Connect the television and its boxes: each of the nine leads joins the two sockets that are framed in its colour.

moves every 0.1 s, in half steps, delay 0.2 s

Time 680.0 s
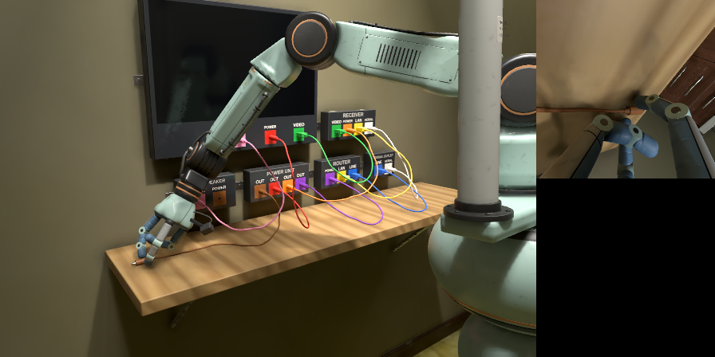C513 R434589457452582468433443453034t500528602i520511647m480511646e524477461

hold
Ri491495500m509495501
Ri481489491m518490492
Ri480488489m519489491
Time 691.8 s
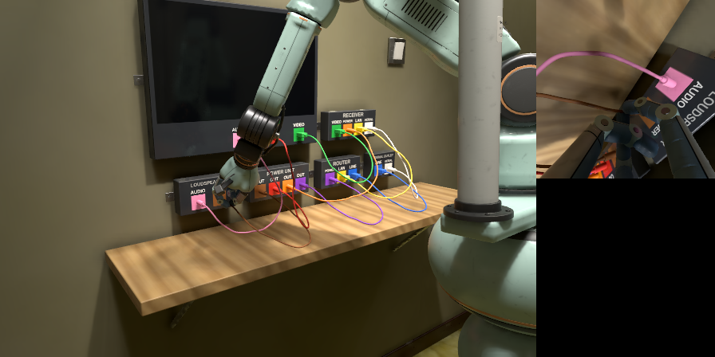C513 R475569496468581548455442568014t500528602i508499641m492500642e539445456

R501502508
R501500506
R499500506
R497500506
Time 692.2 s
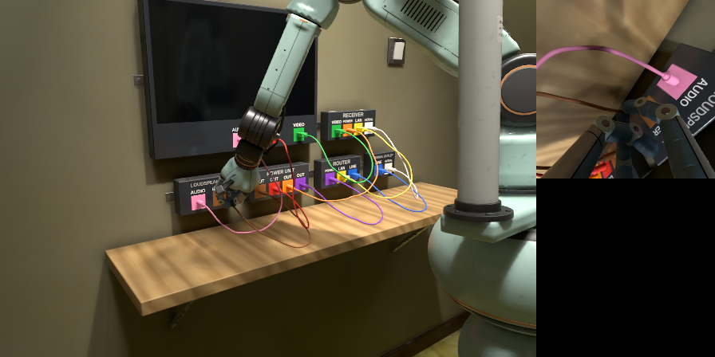C513 R475570497468581548455442568014t500528602i508499641m492500642e539445457

R495500507
R495500507
R500500500
R502500498
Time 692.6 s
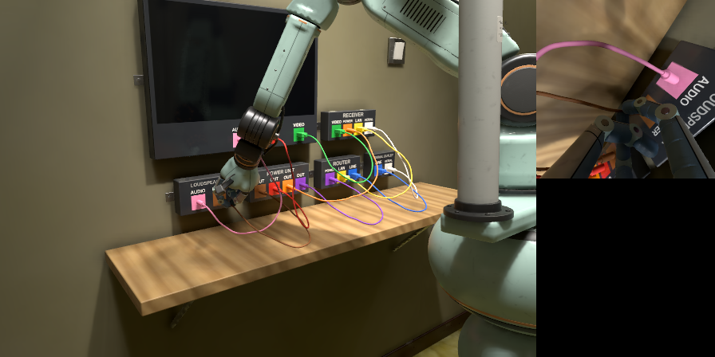C513 R474570498468581548455442568014t500528602i508498641m492499642e539446458

hold
hold
hold
hold
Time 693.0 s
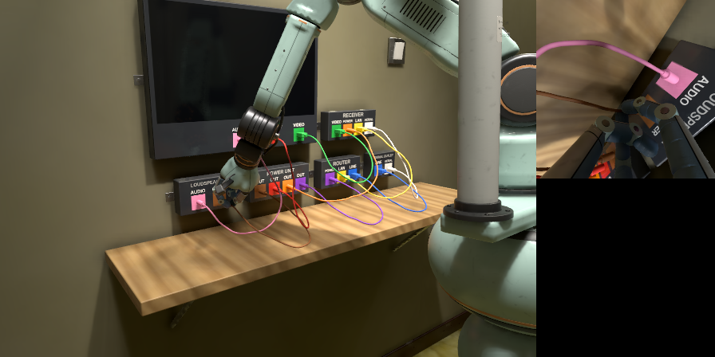C513 R475570498468581548455442568014t500528602i508498641m492499642e539445458

R498496502
R496494504
R496492502
R498492502
R498492502
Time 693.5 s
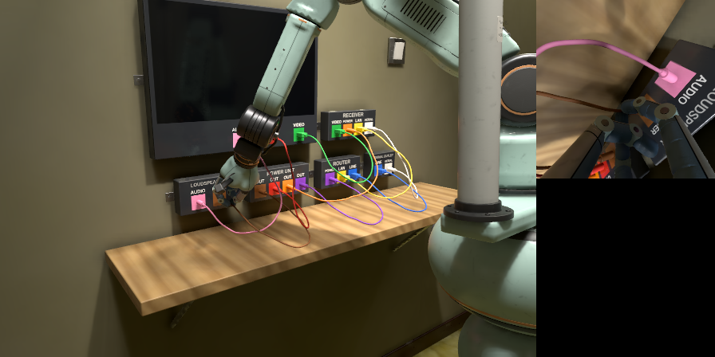C513 R474569499468581548455442568014t500528602i508497641m492498641e539445458

R498494502
R496498500
R494502501
R498502504
